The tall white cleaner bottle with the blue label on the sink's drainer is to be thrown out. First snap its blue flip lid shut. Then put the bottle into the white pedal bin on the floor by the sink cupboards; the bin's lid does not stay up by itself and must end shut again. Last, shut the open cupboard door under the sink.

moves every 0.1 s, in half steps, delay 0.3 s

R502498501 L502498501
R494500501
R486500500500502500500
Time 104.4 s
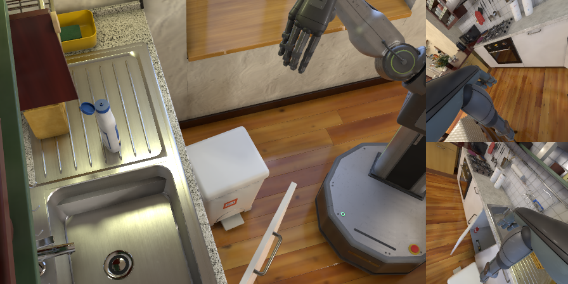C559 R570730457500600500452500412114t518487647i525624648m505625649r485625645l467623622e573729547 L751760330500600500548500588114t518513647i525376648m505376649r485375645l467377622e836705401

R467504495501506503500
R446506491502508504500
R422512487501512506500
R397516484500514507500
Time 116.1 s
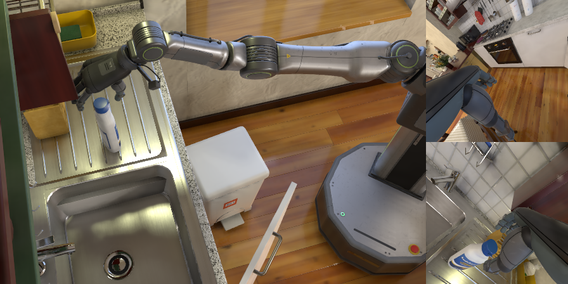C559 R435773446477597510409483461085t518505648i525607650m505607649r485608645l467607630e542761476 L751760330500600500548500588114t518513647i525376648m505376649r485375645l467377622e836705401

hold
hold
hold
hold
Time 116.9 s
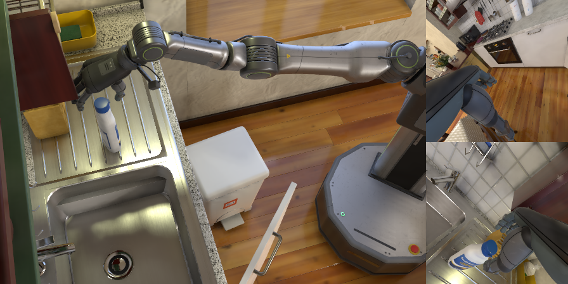C559 R435773446477597510409483461085t518505648i525607650m505607649r485608645l467607630e542761476 L751760330500600500548500588114t518513647i525376648m505376649r485375645l467377622e836705401

hold
hold
hold
hold
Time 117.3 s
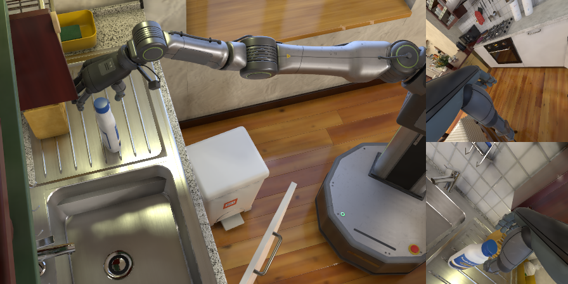C559 R435773446477597510409483461085t518505648i525607650m505607649r485608645l467607630e542761476 L751760330500600500548500588114t518513647i525376648m505376649r485375645l467377622e836705401

hold
hold
hold
hold
R504504501500498500500t500501500m500498500r500498500l500499500
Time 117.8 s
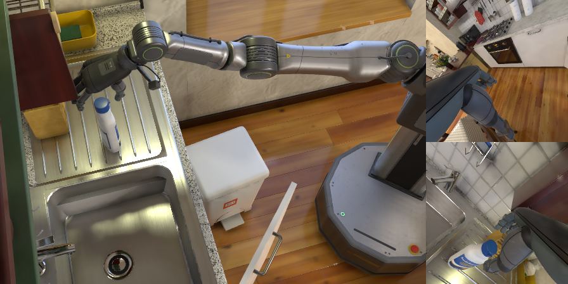C559 R435773446477597510409483461085t518505648i525607650m505607649r485608645l467607630e542761476 L751760330500600500548500588114t518513647i525376648m505376649r485375645l467377622e836705401

R504516501501496498500t500504500i500497500m500495500r500495500l500496500
R504534501504494498500r500495500l500497500
R503550499504492498500t500504500i500497500m500495500r500495500l499500499
R502560501504492498500t500504500i500497500m500496500l499503498
R502564501504492498500i500497500r500498500l499504498
R503562502504494498500i500497500l499509498
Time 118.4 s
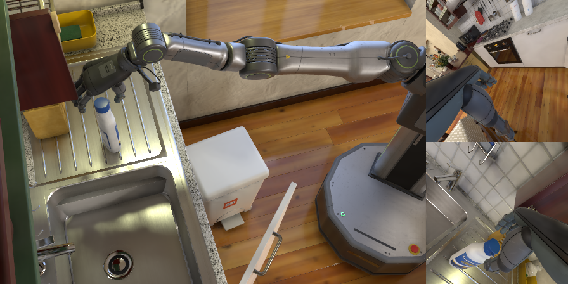C559 R435776446478597511410484459078t518508648i525605650m505603649r485603645l469599632e542763476 L751760330500600500548500588114t518513647i525376648m505376649r485375645l467377622e836705401

R504560501502496497500i500501500
R504558501t500506500i500498500m500498500
R504554501501498498500t500501500m499500500l499501499
R503544502501498498500t500503500i500498500m500499500l499498500
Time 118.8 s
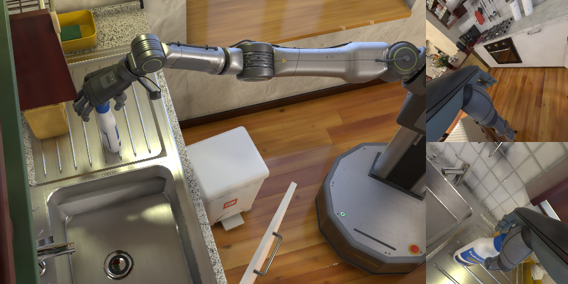C559 R435786446479597512411486456072t518511648i525602650m505600649r485601645l468600632e541770479 L751760330500600500548500588114t518513647i525376648m505376649r485375645l467377622e836705401

R503530502501498498500t500498500m500501500
R503516502l499501499
Rl499504499
hold
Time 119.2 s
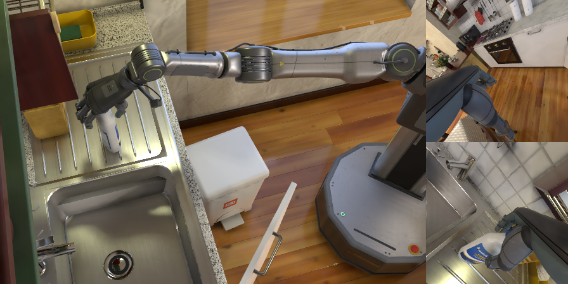C559 R435796446480597513412488454068t518514648i525600650m505599649r485601645l468600632e541776482 L751760330500600500548500588114t518513647i525376648m505376649r485375645l467377622e836705401

Rt500501500m500498500r500498500l499507498
Rt500504500i500496500m500495500r500495500l500502498
Rm500495500l500501499
Rt500504500i500496500m500495500r500495500l499501499
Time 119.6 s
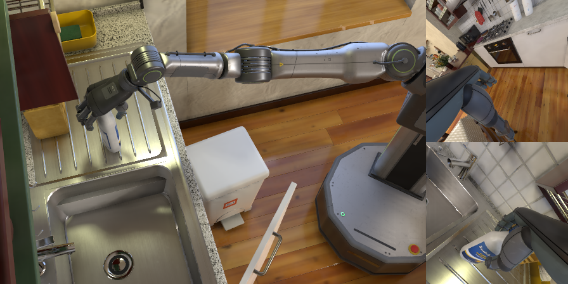C559 R435797446480597513412488454069t518512648i525600650m505599649r485601645l468601632e541777482 L751760330500600500548500588114t518513647i525376648m505376649r485375645l467377622e836705401

R504496501t500504500i500495500m500495500r500495500l499503498
Rt500504500i500495500m500495500r500495500l499504498
Rt500504500i500495500m500495500r500495500l499509498
Rt500504500i500494500m500495500r500495500
